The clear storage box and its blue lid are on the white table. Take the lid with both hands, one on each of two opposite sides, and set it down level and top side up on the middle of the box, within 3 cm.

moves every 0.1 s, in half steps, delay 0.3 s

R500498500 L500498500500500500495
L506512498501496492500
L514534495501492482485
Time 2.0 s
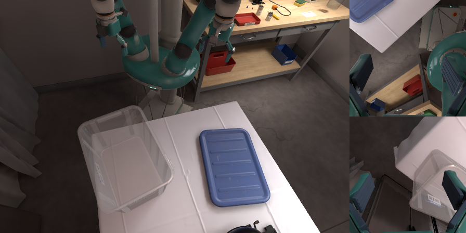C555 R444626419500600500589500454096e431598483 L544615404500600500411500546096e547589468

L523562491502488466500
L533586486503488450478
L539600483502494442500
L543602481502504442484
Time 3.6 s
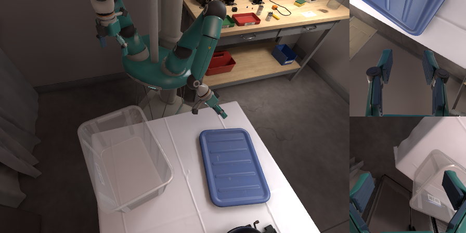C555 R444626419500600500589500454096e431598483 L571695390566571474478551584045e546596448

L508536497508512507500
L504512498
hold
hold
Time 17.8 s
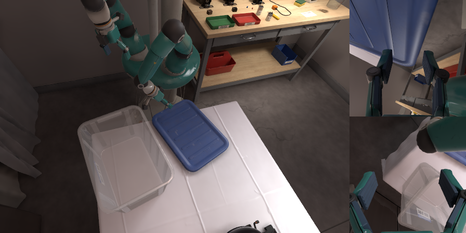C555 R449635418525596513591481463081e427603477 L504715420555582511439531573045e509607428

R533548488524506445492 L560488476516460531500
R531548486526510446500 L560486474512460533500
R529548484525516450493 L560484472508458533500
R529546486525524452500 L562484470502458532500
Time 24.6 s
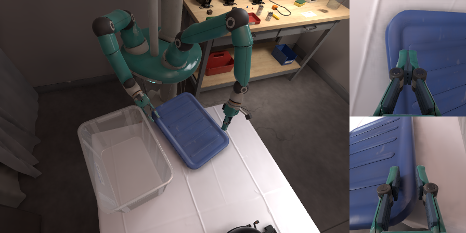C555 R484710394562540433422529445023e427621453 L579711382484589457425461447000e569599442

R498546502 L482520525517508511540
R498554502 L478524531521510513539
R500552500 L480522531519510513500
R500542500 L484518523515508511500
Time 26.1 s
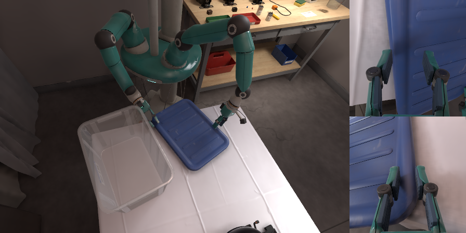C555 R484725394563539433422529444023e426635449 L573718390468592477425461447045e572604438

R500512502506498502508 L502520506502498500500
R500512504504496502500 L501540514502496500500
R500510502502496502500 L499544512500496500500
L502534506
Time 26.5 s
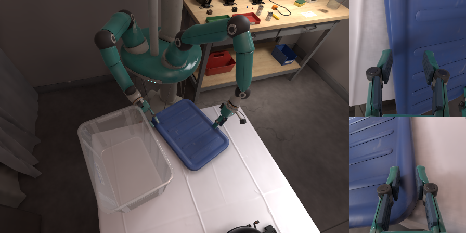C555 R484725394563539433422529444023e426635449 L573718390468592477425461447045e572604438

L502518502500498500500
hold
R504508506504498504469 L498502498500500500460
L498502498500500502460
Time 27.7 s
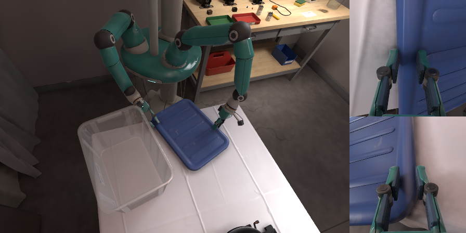C555 R484725394565539435424529442024e425635449 L573726392468592476427460445025e574610436

R498500502 L502500500
R500488504 L502488500
R500472504 L502472498
R500462502500500500500 L502460498
R500472502 L502472500
hold
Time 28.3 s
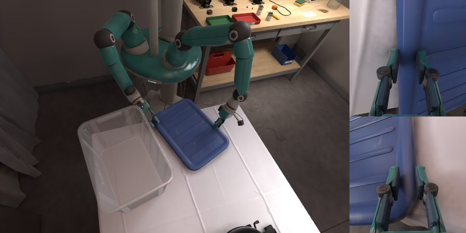C555 R484724395564541435423529442023e425634449 L573725392468592477427461444025e574609436

hold
hold
R500476506 L502474504
R501450508 L503450508
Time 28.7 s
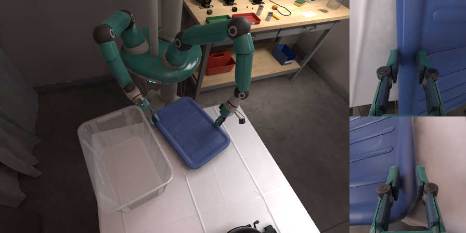C555 R484720395564541435423528443023e426629450 L573721392468592477426461445025e572605438

R505422512 L507422510
R507404514 L507404514
R505396512 L505394512
R501396510500500498500 L501394510
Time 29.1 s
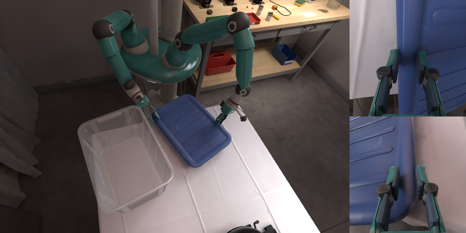C555 R485710396564541435423528443023e426620454 L573711393468592477426461445025e570599442

R496396506 L496394504
R488396501 L488396497
R478400495500502498500 L477398486498502500500
R467404486 L467404478
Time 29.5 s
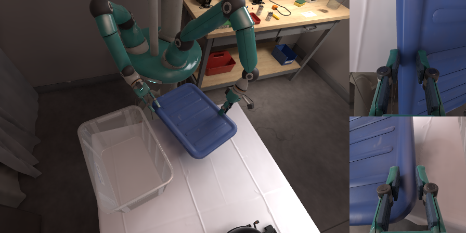C555 R485690398564541435423528443023e426606462 L574692395469592477426461445024e564589451

R456414475500502498500 L456414467500502500500
R446426466 L445426456500502500500
R437442458500504498500 L435442446498504500500
R431454453 L430456439498504500500
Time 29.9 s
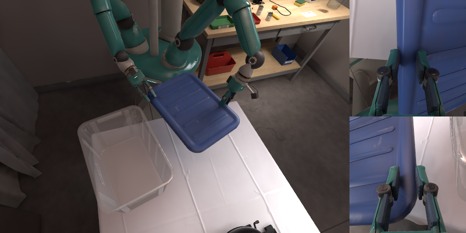C555 R480669396563541434422528444023e422592475 L568670392468592477426461446024e556581459

R427466451500506498500 L426468437498504500500
R425476449 L426480435498504502500
R425486447500506498500 L424488433496504502500
R425494445500506498500 L424494431496504502500
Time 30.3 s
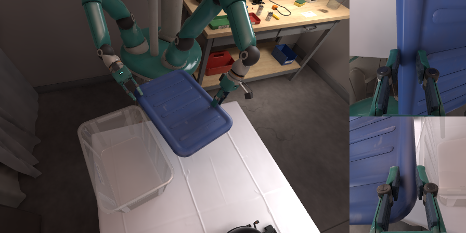C555 R465658386562541433421529445023e415589480 L553659380468593479424462447024e552580458

R425498445500506498500 L424498433498504502500
R425500445500506500500 L424500433498504502500
R425498447500506500500 L424502433498504502500
R425498447500506498500 L424500433498504502500
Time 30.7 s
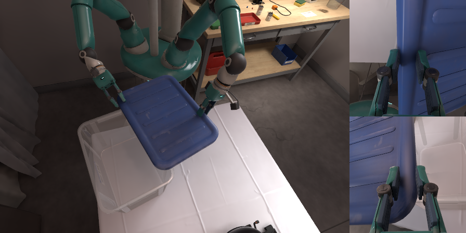C555 R448656374559541431420529448023e409594477 L536657365468593480422462450024e550584448

R427498445500506498500 L424500433496504502500
R425498445500506498500 L424500433496504502500
R427498447500506498500 L424500433498504502500
R429498447500506500500 L428500435498504502500
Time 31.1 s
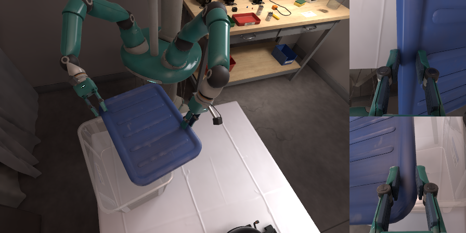C555 R432656362557541429418529450023e404603471 L519657350468593481421462452024e543591433

R443498456 L441500446496504502500
R460496469498504498500 L458498461
R481492487498504498500 L479494483
hold
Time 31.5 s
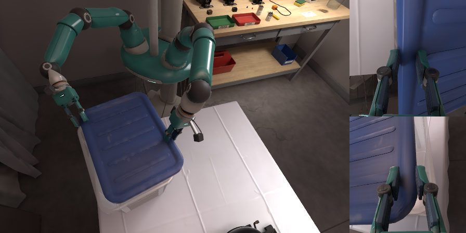C555 R416657350555541428417529453023e400618462 L503659335467593483419462455024e532603419

R502492502
hold
hold
hold
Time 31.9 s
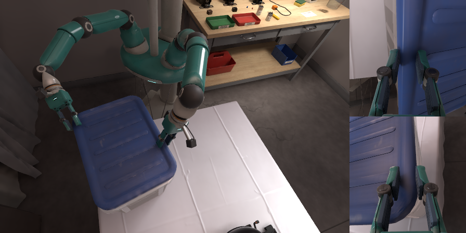C555 R412657347554541426416528454023e400626459 L498658332466592482419462456024e527610413

hold
R502494504 L502494502
R502494504502502498500 L502494504
L502494504498500502500
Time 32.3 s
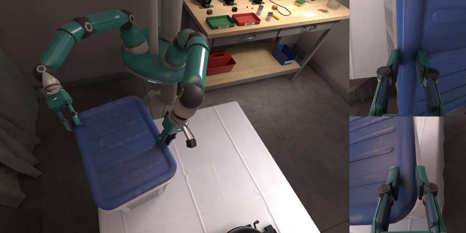C555 R412657347554541426416528454023e400626459 L498659331466592482419462456024e527610414

hold
R502496502 L502494500
hold
R500504502 L500502500496500502500
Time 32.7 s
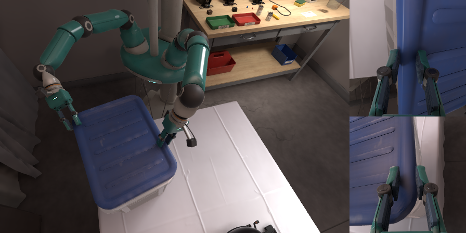C555 R412657347554541426416529454023e400625459 L499658332466592482419461455024e527609414

R498524502496502500500 L498522500492500501500
R498538502494502500500 L498534500490500503500
R498532502 L500530502
R500518498 L500516500
R497506492 L499504492
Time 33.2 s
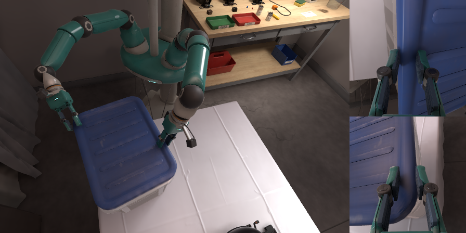C555 R412659347554540426416528454023e400625459 L498661332466592480419461456024e528608415

R495498488 L495498486
R495498486 L495496484
R495498488 L495496486
R497500492502500498500 L497496492500500500500
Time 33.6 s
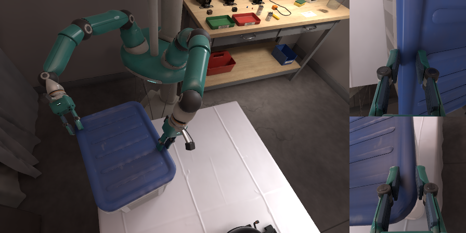C555 R411665346554539425416527453023e400631457 L498666330466591478419459457024e528609414

R498504498504500496500 L498498498502500500500
R500510500504502496500 L500504498502500500500
R500510500504502498500 L500506500502500500500
L500506500
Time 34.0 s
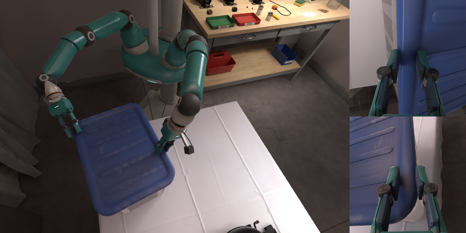C555 R410665343554539426416528454023e401636455 L497666328466592479419460457024e526612412

L500504500
R500502502502500498500
hold
hold
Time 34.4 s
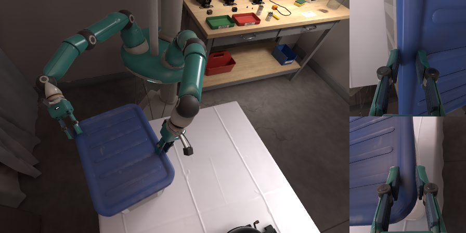C555 R410667343554540426416530454023e402639454 L497667328467592480419462456024e525614411

R500508502 L500508500
R500514502 L500514500
R500514500 L500516500
R500512500502500500522 L500512500504500500521
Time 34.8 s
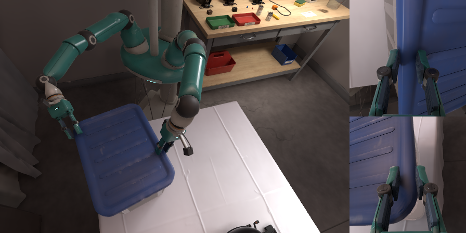C555 R410667343554540426416529454023e402640454 L497667328467592480419462456024e525615411

hold
hold
hold
hold
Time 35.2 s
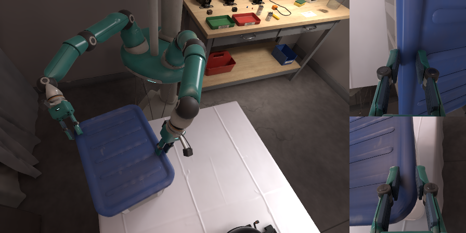C555 R410669343554540426416529455028e401641454 L497669328467593481419462456026e525616410

L502496502
R504494504 L502492502
R500472506 L502474506
R493446512 L503452512
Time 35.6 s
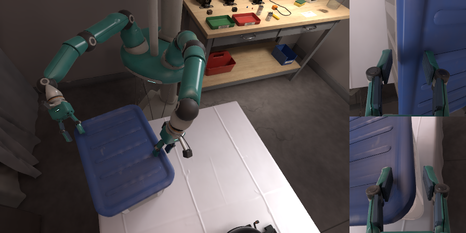C555 R410670343554540426416530455045e401641454 L497670328467593482419462456045e525616410

R484428527 L504436526
R478422537 L506434538
R473432538 L507442543
R478450535 L508458539
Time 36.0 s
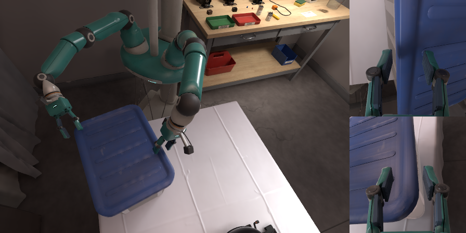C555 R409662345554540426416530455045e401636455 L497663329467593482419462456045e525614411

R487472521 L505478522
hold
L500498500
hold
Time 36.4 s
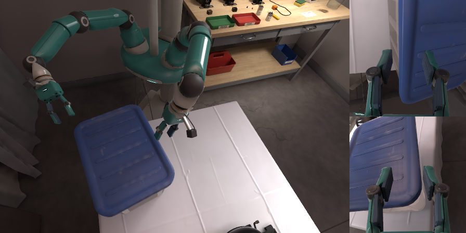C555 R404650352554540426416530455045e396622462 L499653338467593481419462456045e529602419

hold
hold
hold
R500498500
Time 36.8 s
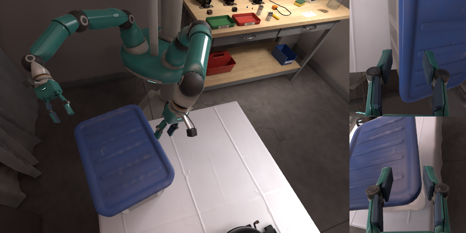C555 R403650352554540426416530454045e396621463 L499652338467593482419462456045e529601420

hold
R500498502
hold
hold
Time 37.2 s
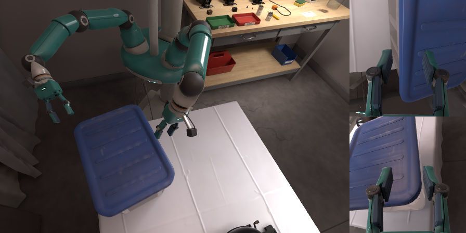C555 R403650352554540426416530454045e396621463 L499653338467593482419462456045e529601419

hold
hold
hold
hold
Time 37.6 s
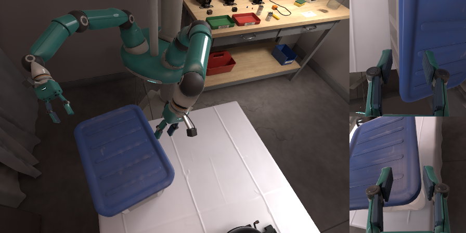C555 R403650352554540426416530455045e396621463 L499653338467593482419462456045e529601419

hold
hold
hold
hold
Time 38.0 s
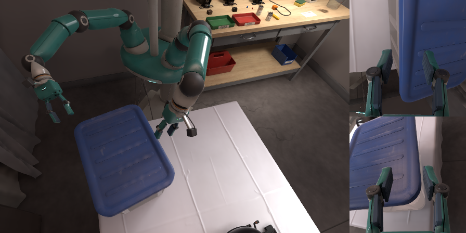C555 R403650352554540426416530455045e396621463 L499653338467593482419462456045e529601419

done
